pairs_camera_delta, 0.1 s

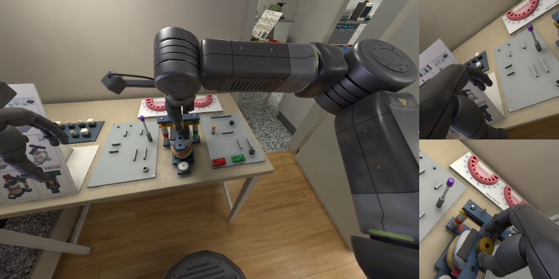R -94 -46 415, -4 69 72, -24 -71 67, 21, tips 14 27 124, 24 62 126, 6 64 125, -10 43 56, -22 42 51. L -312 33 273, -4 68 73, 36 69 -63, 74, tips 15 -2 124, 24 -91 126, 7 -92 125, -10 -40 66, -21 -39 59. Base. Camera 1245, 4 -69 -73

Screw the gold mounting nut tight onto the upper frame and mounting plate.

R: position x=+0 y=+0 z=+0 rotation rx=-1.2 ry=+21.4 rz=+21.7 grip=-15 thumb thumb_x=+3 thumb_y=+13 thumb_z=-4 index index_x=-1 index_y=-7 index_z=-2 middle middle_x=+0 middle_y=-6 middle_z=-2 ring ring_x=+0 ring_y=+0 ring_z=+0 little little_x=+1 little_y=-1 little_z=+0 | L: position x=+0 y=+0 z=+0 grip=+1 thumb thumb_x=+0 thumb_y=+0 thumb_z=+0 index index_x=+0 index_y=+0 index_z=+0 middle middle_x=+0 middle_y=+0 middle_z=+0 ring ring_x=+0 ring_y=+0 ring_z=+0 little little_x=+0 little_y=+0 little_z=+0 | base forward=+0 left=+0 turn_left=+0.0
